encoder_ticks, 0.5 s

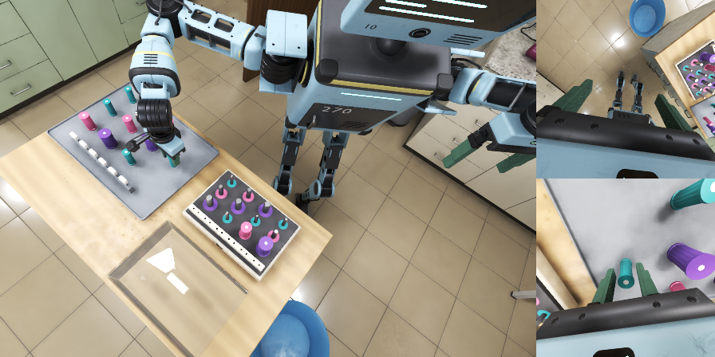R joints 101 115 -91 123 88 -78 46, 244 -554 929, 0 0 -100, -62 -79 0, 36. L joints 144 28 -77 91 -59 115 -107, 412 128 1285, 0 0 -100, 0 -100 0, 110. Torso joints 445. Base. Camera 695 -343 1692, -46 11 -88, -1 99 13
3198,3353,1011,3442,3049,1160,2573,36,3685,2364,1172,3079,1380,3359,834,110,445,0,0,2048

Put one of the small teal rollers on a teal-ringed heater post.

3198,3353,1011,3442,3049,1161,2573,9,3685,2364,1172,3079,1380,3359,834,110,445,0,0,2048
